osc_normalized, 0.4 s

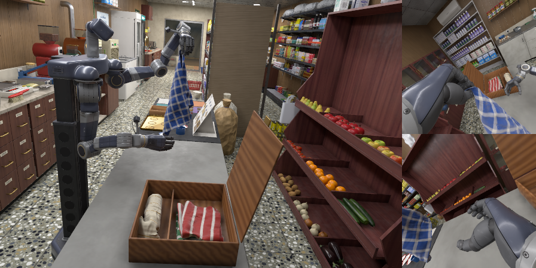R 445 -184 236, 23 94 -26, 97 -23 0, 70, tips 15 4 124, 21 89 125, 4 89 125, -13 90 121, -28 91 108. L 501 114 647, 3 -47 -88, -24 85 -47, 0, tips 14 -43 124, 24 -51 126, 3 -48 126, -12 -47 122, -28 -49 109. Base. Camera 590 -1517 745, 3 94 -33, 100 0 8

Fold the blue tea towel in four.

[0.000, 0.000, 0.000, 0.000, 0.000, 0.000, -0.46, 0.000, 0.000, 0.000, 0.000, 0.000, 0.000, 0.000, 0.000, 0.000, 0.000, 0.000, 0.000, 0.000, 0.000, 0.000, -0.034, 0.013, -0.001, 0.012, -0.193, -0.210, 1.00, 0.000, 0.000, 0.000, 0.000, 0.000, 0.000, 0.000, 0.000, 0.000, 0.000, 0.000, 0.000, 0.000, 0.000, 0.000, 0.000, 0.000, 0.000]
